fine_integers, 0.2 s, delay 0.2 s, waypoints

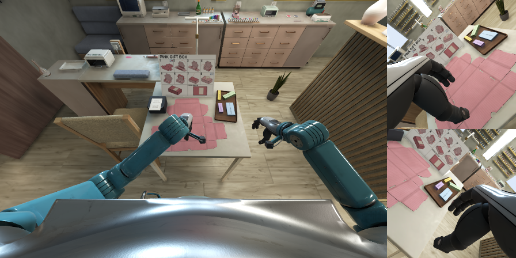R 407 -293 1016, 9 2 -100, 99 9 9, 61, tips 15 9 124, 21 84 126, 4 85 125. L 423 25 1018, 8 -2 -100, -99 12 -8, 60, tips 15 -9 124, 21 -84 126, 4 -84 125. Base. Head 0 56. Camera 97 0 1514, 56 0 -83, 0 -100 0
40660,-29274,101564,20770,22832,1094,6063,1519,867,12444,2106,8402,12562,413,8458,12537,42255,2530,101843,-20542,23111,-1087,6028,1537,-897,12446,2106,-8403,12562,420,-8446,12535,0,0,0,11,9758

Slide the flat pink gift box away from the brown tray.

49490,-24351,102998,19354,23323,2300,5098,1520,1388,12456,2108,7917,12571,414,7815,12537,49771,8620,103136,-19689,23558,-1748,5079,1537,-1421,12458,2107,-7918,12570,420,-7852,12535,4,-67,-2,-5,9757
